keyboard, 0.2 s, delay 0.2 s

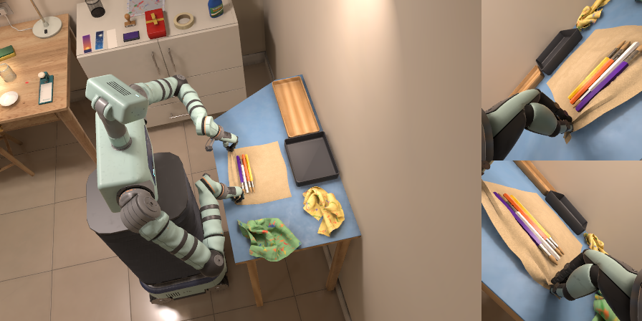R -156 1603 801, 2 100 1, 98 -2 19, 0, tips 12 29 105, 18 39 104, 3 39 106. L -180 1573 1025, -7 100 -1, -98 -8 -19, 0, tips 13 -32 105, 18 -42 105, 3 -37 104. Base. Camera 1616, -7 85 52, 100 9 0

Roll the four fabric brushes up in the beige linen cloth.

R> d1 s1
